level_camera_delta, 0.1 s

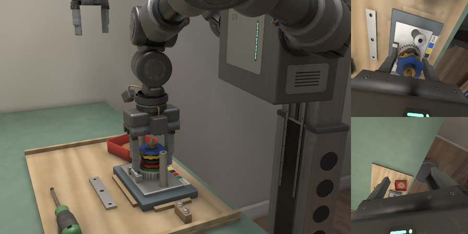R -257 71 1119, 0 100 0, 49 0 87, 110. L -49 324 702, 0 100 0, 89 0 46, 66. Camera 1239, 0 30 95, 100 0 0

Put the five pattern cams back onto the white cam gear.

R500500500 L500499500500500500502
